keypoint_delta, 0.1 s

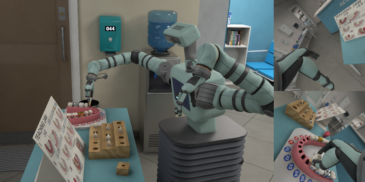R -268 629 1708, 0 100 0, -31 0 -95, 10, tips 13 23 104, 13 53 105, 5 38 53. L 180 376 956, 0 100 0, 68 0 73, 81, tips 13 10 103, 18 -89 104, 3 -90 105. Base. Camera 736, 1 32 95, 100 -3 0

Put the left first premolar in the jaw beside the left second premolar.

R500508500498500490504500509t501514496i502485495m500500500 L500500500
